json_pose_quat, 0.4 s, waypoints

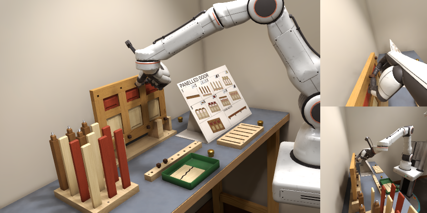R 748 -133 289, 70 -31 -65, -38 -93 3, 0, tips 24 52 154, 26 81 157, 9 64 89, -14 61 79, -31 60 72. Base. Camera 99 1050 610, 42 -85 -30, -91 -41 -11
{"arm": {"position": [0.748, -0.133, 0.289], "rotation": [0.095, 0.892, -0.168, 0.408], "gripper": 0.000, "thumb": [0.024, 0.052, 0.154], "index": [0.026, 0.081, 0.157], "middle": [0.009, 0.064, 0.089], "ring": [-0.014, 0.061, 0.079], "little": [-0.031, 0.060, 0.072]}, "base": [0.000, 0.000, 0.000]}

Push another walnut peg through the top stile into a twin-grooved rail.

{"arm": {"position": [0.758, -0.136, 0.289], "rotation": [0.095, 0.892, -0.168, 0.409], "thumb": [0.025, 0.058, 0.151], "index": [0.027, 0.074, 0.153], "little": [-0.030, 0.059, 0.072]}}
